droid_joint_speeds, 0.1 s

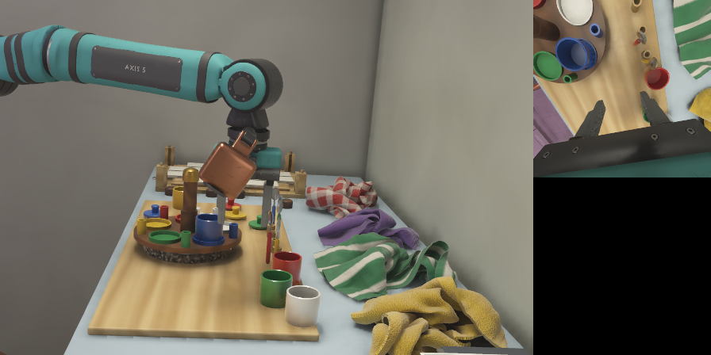R joints 20 16 77 0 87 70, 780 -260 124, 0 0 -100, 100 0 0, 61. Camera 797 -1296 428, 2 98 -22, 100 0 7

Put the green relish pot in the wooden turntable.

[0.14, 0.34, -0.37, 0.00, 0.03, -0.14, 0.44]
